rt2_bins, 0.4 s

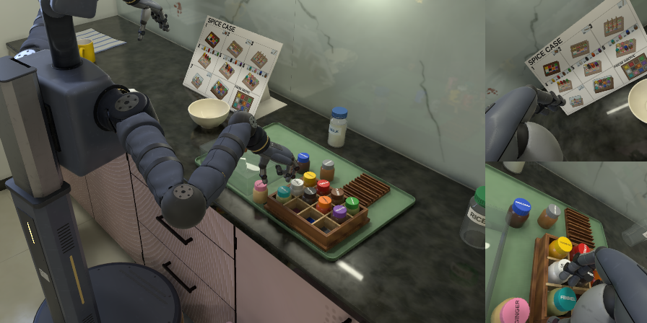R 330 -487 105, -1 0 -100, 83 -56 -1, 49, tips 15 15 125, 24 79 126, 6 79 126, -10 41 64, -21 39 59. L 479 149 333, 0 0 -100, -100 0 0, 96, tips 15 12 123, 21 -106 124, 4 -106 125, -13 -107 122, -28 -104 102. Base. Camera -621 -1148 960, 63 52 -57, 64 -77 0

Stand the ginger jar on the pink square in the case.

0 126 149 127 128 127 185 125 128 128 128 128 128 128 128 128 128 128 127 130 128 128 128 128 128 128 128 128 128 0 128 128 128 128 128 128 128 128 128 128 128 128 128 128 128 128 128 128
